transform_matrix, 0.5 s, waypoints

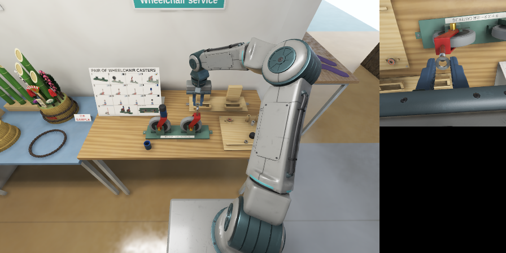R 605 110 236, 0 0 -100, 0 100 0, 23. Base. Head 0 51. Camera 0 150 798, 63 0 -78, 0 -100 0
matrix: -1.000 0.002 -0.003 0.605 0.002 1.000 0.002 0.110 0.003 0.002 -1.000 0.236; gripper: 0.023
base: 0.000 0.000 0.000
head: 0.000 0.890

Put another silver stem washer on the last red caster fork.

matrix: -1.000 -0.007 0.006 0.605 -0.007 1.000 0.002 0.111 -0.006 0.002 -1.000 0.187; gripper: 0.000
